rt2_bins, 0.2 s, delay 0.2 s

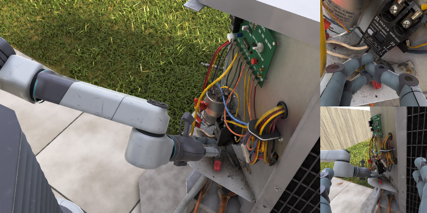R 523 -130 455, 26 96 -7, 96 -27 -12, 126, tips 0 -75 146, 12 74 147, -12 74 147. L 595 187 215, 78 25 -58, 55 -71 44, 0, tips 0 -4 139, 12 -8 147, -12 8 137. Camera 376 -242 929, 11 63 -77, 98 -18 0

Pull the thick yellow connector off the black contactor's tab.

0 128 128 128 128 128 128 0 128 128 128 128 128 128 128 128 128 128 126 126 127 129 128 255 128 128 128 128 128 128 128 128 128
